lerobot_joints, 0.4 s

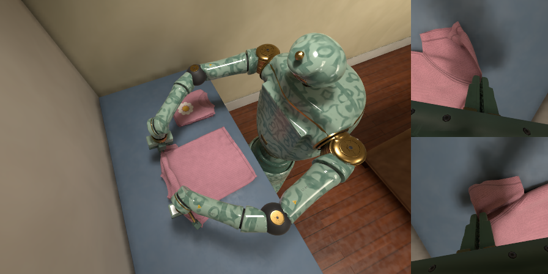R joints 93 19 -90 61 106 -92 -20, 657 -148 98, 18 0 -98, -98 0 -18, 3. L joints 94 21 -92 62 107 -91 -20, 654 165 93, 17 1 -99, 99 0 17, 2. Torso joints 271. Base. Camera 584 297 971, -16 -43 -89, -92 39 -2
{"right_j1.pos": 93.3, "right_j2.pos": 19.2, "right_j3.pos": -89.9, "right_j4.pos": 60.8, "right_j5.pos": 105.7, "right_j6.pos": -92.2, "right_j7.pos": -19.7, "right_grip.pos": 3, "left_j1.pos": 93.7, "left_j2.pos": 21.4, "left_j3.pos": -91.7, "left_j4.pos": 62.2, "left_j5.pos": 106.5, "left_j6.pos": -91.4, "left_j7.pos": -20.5, "left_grip.pos": 2, "t1.pos": 270.8, "forward.pos": 0.0, "left.pos": 0.0, "turn_left.pos": 0.0}

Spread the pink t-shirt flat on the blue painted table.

{"right_j1.pos": 88.8, "right_j2.pos": 13.4, "right_j3.pos": -88.8, "right_j4.pos": 47.9, "right_j5.pos": 104.0, "right_j6.pos": -89.2, "right_j7.pos": -27.9, "right_grip.pos": 5, "left_j1.pos": 89.0, "left_j2.pos": 16.1, "left_j3.pos": -90.4, "left_j4.pos": 49.9, "left_j5.pos": 105.2, "left_j6.pos": -88.4, "left_j7.pos": -28.5, "left_grip.pos": 4, "t1.pos": 270.8, "forward.pos": 0.2, "left.pos": 0.0, "turn_left.pos": 0.0}
